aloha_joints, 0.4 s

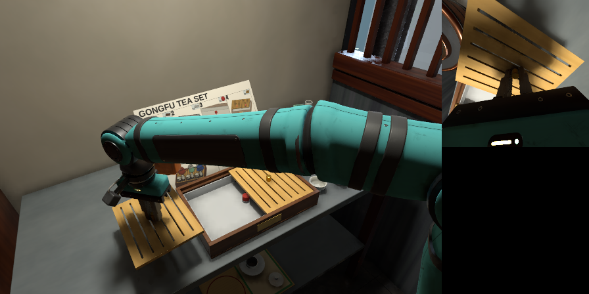R joints -37 6 98 0 77 78, 577 385 911, -2 -2 -100, 66 75 -3, 15. Camera 76 397 1425, 76 -32 -57, -42 -90 -6
[-0.643, 0.099, 1.718, -0.005, 1.349, 1.367, 0.13]

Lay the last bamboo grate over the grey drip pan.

[-0.457, 0.009, 1.821, -0.021, 1.359, 1.232, 0.00]
